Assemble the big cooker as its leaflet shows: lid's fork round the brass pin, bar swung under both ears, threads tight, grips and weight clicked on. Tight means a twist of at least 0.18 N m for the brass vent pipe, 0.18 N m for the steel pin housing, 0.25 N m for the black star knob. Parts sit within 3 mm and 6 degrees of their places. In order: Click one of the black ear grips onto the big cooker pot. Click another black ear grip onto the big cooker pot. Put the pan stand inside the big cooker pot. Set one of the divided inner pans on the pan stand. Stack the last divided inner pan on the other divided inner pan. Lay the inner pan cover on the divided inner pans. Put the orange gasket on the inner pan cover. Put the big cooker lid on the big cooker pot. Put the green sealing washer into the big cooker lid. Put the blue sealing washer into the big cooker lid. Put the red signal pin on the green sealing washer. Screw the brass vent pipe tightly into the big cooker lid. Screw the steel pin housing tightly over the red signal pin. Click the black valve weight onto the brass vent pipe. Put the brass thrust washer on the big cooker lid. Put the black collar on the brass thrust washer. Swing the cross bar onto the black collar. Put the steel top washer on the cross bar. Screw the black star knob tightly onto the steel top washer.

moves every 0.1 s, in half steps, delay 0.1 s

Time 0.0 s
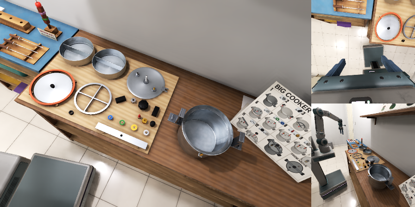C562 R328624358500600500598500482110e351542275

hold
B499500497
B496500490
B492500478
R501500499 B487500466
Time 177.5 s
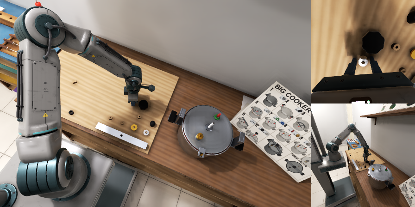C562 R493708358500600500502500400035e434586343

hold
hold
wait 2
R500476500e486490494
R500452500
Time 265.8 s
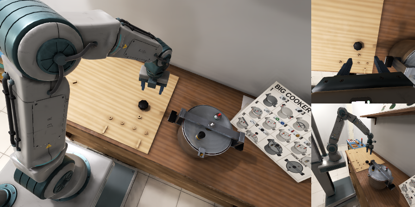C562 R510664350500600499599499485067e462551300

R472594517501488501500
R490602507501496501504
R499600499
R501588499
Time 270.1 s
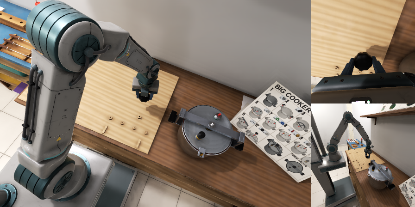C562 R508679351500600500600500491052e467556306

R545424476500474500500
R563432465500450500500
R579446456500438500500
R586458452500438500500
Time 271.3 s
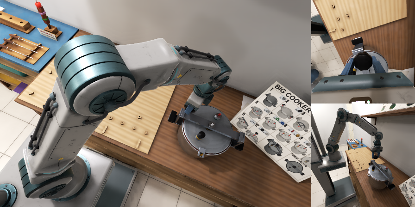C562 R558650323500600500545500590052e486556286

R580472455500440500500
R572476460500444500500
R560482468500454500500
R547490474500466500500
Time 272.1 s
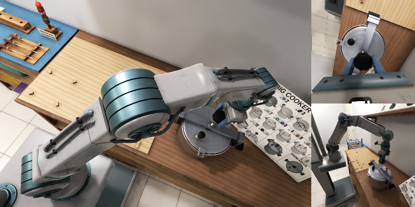C562 R579646312499600500498500600052e500564281

hold
hold
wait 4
R500518500
R499538501
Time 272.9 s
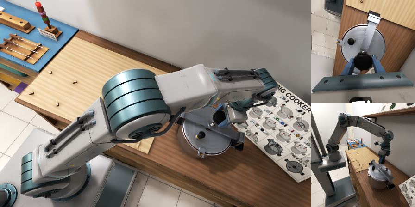C562 R579646311500600500498500600052e500564281

R500548500
R500542500
R499532499
R500522500
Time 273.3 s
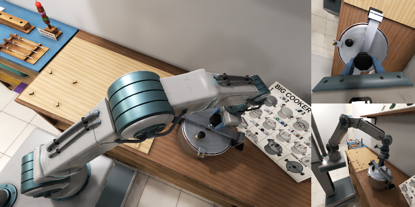C562 R579655312500600500498500600052e502566281

hold
hold
hold
hold
hold
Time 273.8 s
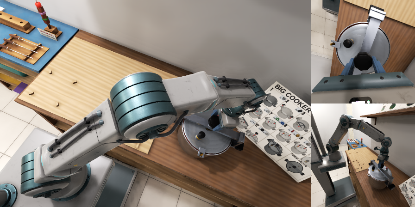C562 R579657312500600500498500600052e502567281

R499506501
R499512501
R500512500
R500508500
R500504500
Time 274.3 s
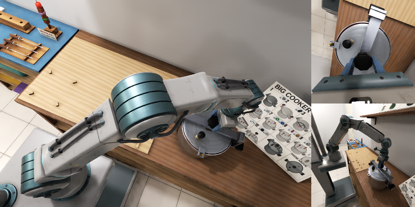C562 R579659312500600500498500600052e503567281

hold
hold
R500504500499544499500
R500504500499590499500
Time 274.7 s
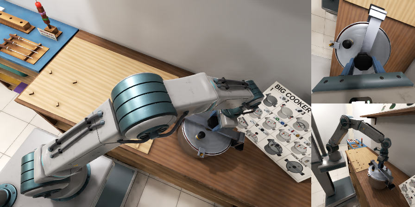C562 R579659312500600500509500600052e503567282

R500504500499612499500
R500504500499612499500
R500504500500612500500
R500504500499614501500
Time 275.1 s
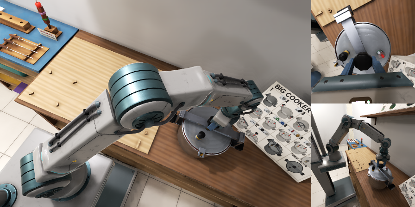C562 R579659312500600500578500563052e501567287

R500504500499614501500
R499504499499612501500e490508536
R499504499499612501500
R499504499499614501500
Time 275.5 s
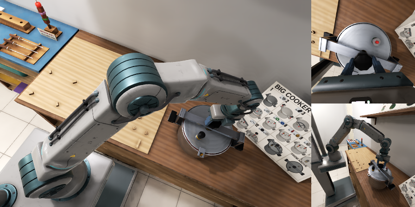C562 R579659312500600500599500487052e498568294

R497504500499614501500
R497504500499612501500
R499504501499612501500
R499504501499614501500
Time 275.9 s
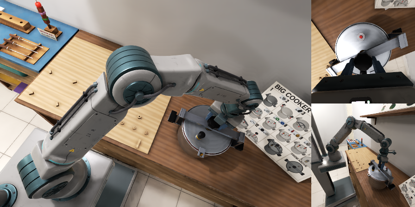C562 R579659312500600500559500419052e497570300

R499504501499614501500
R500504500500612500500
R500504500500612500500
R500504500499614501500e494518535
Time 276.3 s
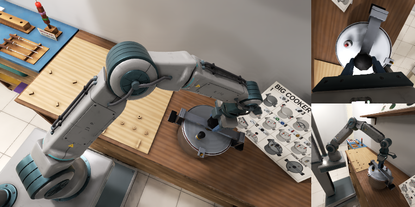C562 R579659312500600500482500402052e495572305

R500504500500614500500
R500504500500612500500
R500504500500612500500
R500504500500614500500
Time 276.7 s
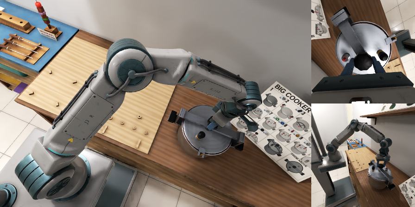C562 R579659312500600500416501445052e494575311

R500504500500614500500e495528534
R501504501499612501500
R501502501499612501500
R501502501500614500500
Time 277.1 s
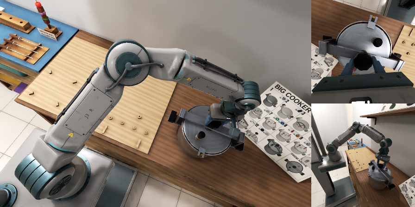C562 R579660312501600500403501523052e493581318

R501502501500614500500
R501502501501612501500
R501502501500612500500e500530527
R501502501500608500500
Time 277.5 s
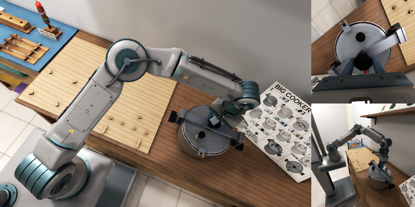C562 R579660312501600500450501586052e492586323

R501502501501586501500
R500502500500562500500
R500502500500550500500
R501502499500548500500e502522514
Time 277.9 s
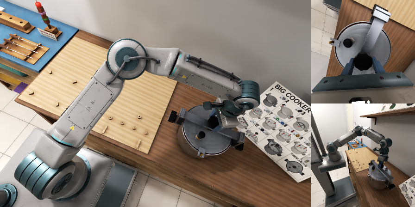C562 R578660312500600499499501600052e492589325

R501502499500542500500e504560537
R503502500500526500500e504560534
R501502501501508499514
R501502501501500499512
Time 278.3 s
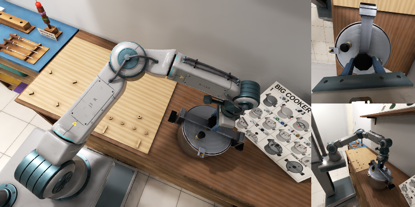C562 R578660312500600500518500598061e492597330

R501502499500500500500
hold
R500498500500490500500
R500496500500450500500
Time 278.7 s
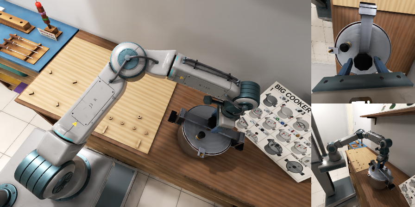C562 R579660312500600500516500599064e493597330

R500496500500410500500e496480490
R500496500501390499500
R499500501501386499500
R499500501500386500500e499474484
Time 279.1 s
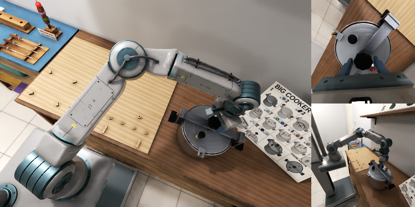C562 R579660312500600500446500584064e492592327

R500500500500386500500
R500500500500386500500
R500498500500388500500e501476480
R500500500500388500500
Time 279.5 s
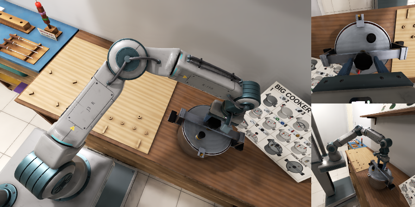C562 R579659312500600500402500518064e492587323

R500500500500386500500
R499500499501386499500e501476477
R499500499500386500500
R499500501500386500500
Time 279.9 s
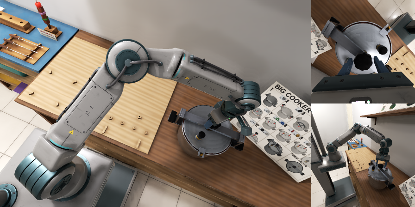C562 R579660312500600500420500439064e493582319

R500498500500388500500
R499498499500388500500e506480476
R500500500500386500500
R501502501500386500500
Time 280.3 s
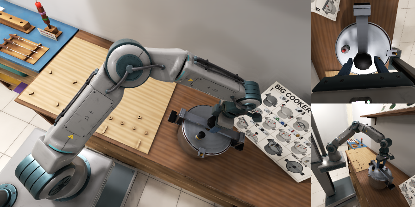C562 R579660312500600500490500400064e494577313

R501500499500388500500
R500500500500388500500
R499500501501386501500e506486476
R499500499500386500500
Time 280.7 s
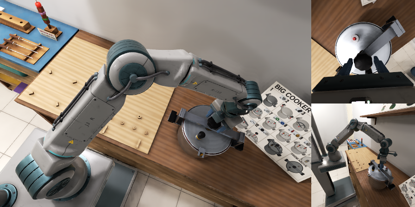C562 R579660312500600500567500425064e495573307

R500498500500386500500
R499498501500388500500
R500500500500388500500
R500500500500386500500
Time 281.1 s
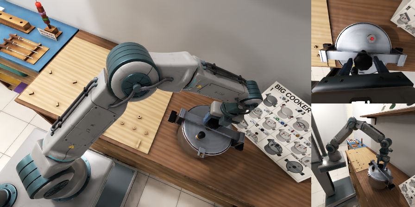C562 R579659312500600499600500498064e497570301

R500500500501386501500e507492475
R500500500501388501500
R500500500500388500500
R500500500501386499500
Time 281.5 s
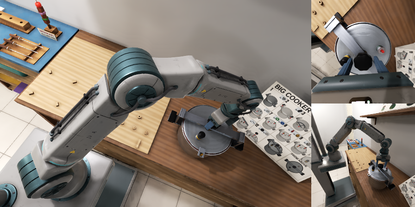C562 R579660312500600499569501572064e498569295

R499500499501386499500
R499500499500386500500
R500500500500394500500e512498462
R500502500501416501500e520500447
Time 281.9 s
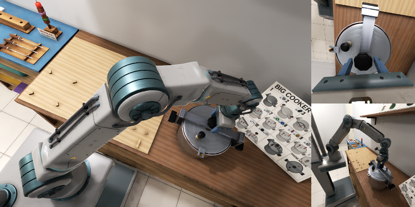C562 R579660312500600499495501600064e500567288

R500502500501440501500e530504422
R500500500500452500500e538512404
R500500500500454500500e544524396
R500498503500460500500e540530410
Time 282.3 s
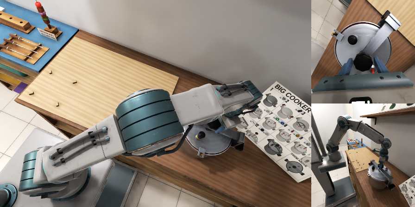C562 R579660311500600499457501590064e508570269

R500496503501478499500
R498498504501492499460
R498498504500498500460
R500500503501500501460
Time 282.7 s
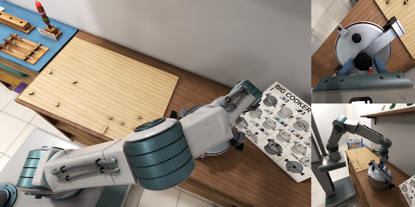C562 R579659311501600500447501585052e510572263

R500500503501502501490
R500500503500502500490
R500500503501500501490
hold
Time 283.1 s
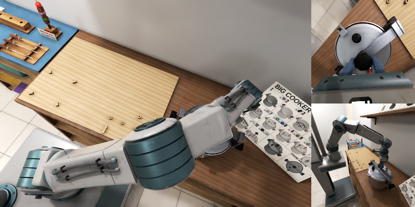C562 R579659311500600500448501585052e510572263

hold
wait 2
R501502501500546500500
R501502501500590500500
R501504501501612499500
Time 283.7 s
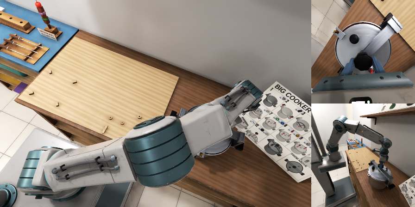C562 R579659311500600499476501597052e510571266

R501504501501614499500
R501504501500614500500
R501502501500614500500
R500502500499614499500
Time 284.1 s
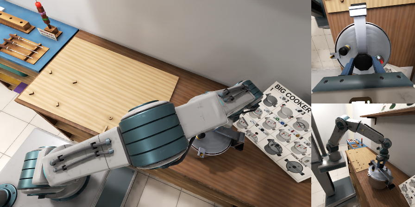C562 R579660312500600500555500584052e507569272

R500502500499614499500
R500502500499612499500
R500502500500612500500
R500502500500612500500e492498521
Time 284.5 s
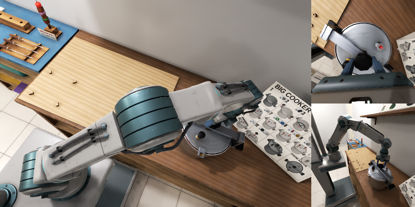C562 R579660312500600500599500517052e505568277

R500502500499614499500
R499502499499614499500
R499502499499612501500
R499502499499612501500
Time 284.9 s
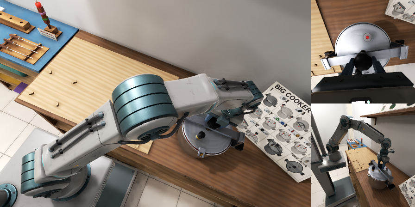C562 R579660312500600500580501439052e503568282

R499502499497612500500
R497502500499614501500
R497502500499614501500
R497502500497612500500
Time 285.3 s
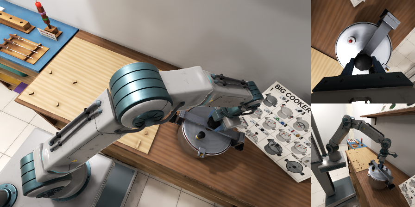C562 R579660312500600501510501400052e500568288

R497502500499612501500
R497502500499612501500
R497502500499612501500
R499502501499612501500
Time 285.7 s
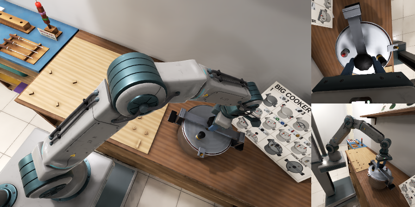C562 R579660312500600501434501425052e498568294

R499502501499612501500
R499502501499612501500
R499502501499614501500
R499502501499614501500
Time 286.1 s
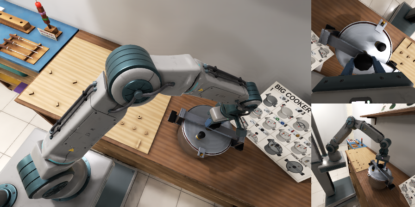C562 R579660311501600501400501497052e496570300

R499502501500612503500
R499502501500612503500
R501502501500612503500
R501502501500612503500e499516523
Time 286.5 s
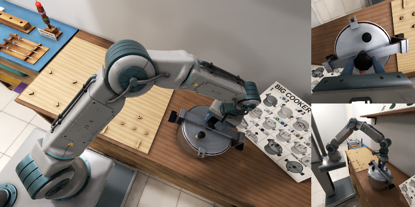C562 R579660311501600500429501571052e494573307

R501502501501608501500
R501502501501584501500
R501502501501558501500
R500502500501546501500e499520525
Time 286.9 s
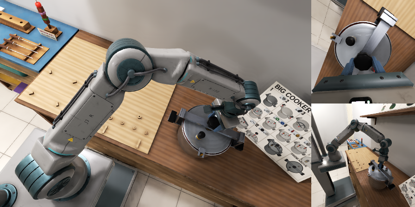C562 R578660312501600499484501599052e494575311

R501504499501544501500e494550559
R501504499501542501500e492590590
R501502501501528499500e496584576
R501500501501512499514
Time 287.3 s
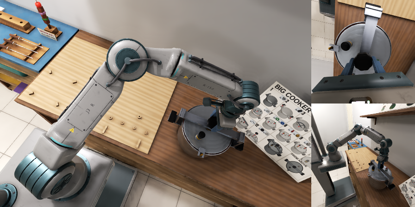C562 R578660312500600499512501599052e492589325

R503500500501502499512
hold
hold
R500500500500498500500
